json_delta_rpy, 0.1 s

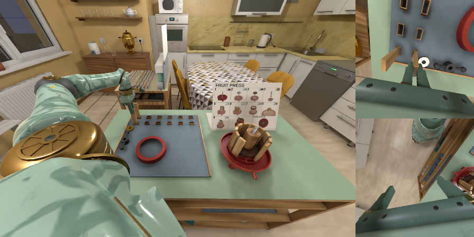R 390 -271 378, 0 0 -100, 0 100 0, 110. L 301 707 123, 0 0 -100, -65 -76 0, 11. Base. Head 50 40. Camera 133 65 563, 49 59 -64, 76 -64 0

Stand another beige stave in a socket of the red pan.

{"left": {"position": {"x": -0.1, "y": 0.0, "z": 3.3}, "grip": 0.00}}
